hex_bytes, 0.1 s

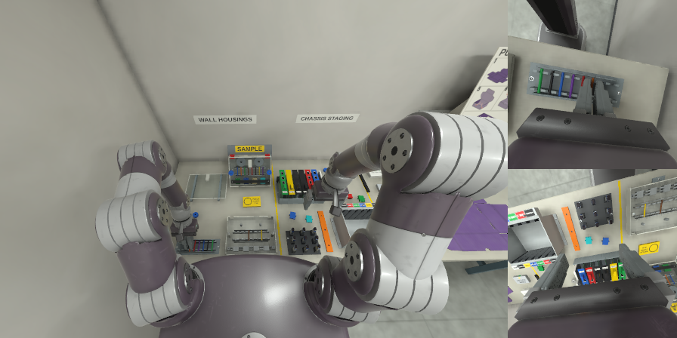R 238 591 304, 0 100 0, -100 0 0, 94. L -275 808 229, 1 90 -43, -100 0 -3, 10. Base. Head 0 52. Camera 846, 0 78 62, 100 0 0

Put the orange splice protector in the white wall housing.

8008008008008008000007F57FC81C800800800E4A800800800800800
